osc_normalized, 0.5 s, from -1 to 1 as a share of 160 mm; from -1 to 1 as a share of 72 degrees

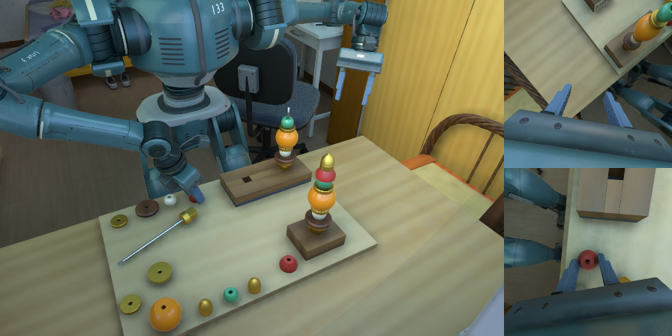R 313 -102 812, -11 32 -94, 94 33 0, 36. L 306 357 969, 27 -32 -91, -77 -64 0, 60. Base. Camera 958 -255 1404, -71 34 -62, 44 90 0

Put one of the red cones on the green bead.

[0.005, 0.122, 0.327, 0.001, 0.000, -0.042, 0.54, 0.000, 0.000, 0.000, 0.000, 0.000, 0.000, -0.09, 0.000, 0.000, 0.000]
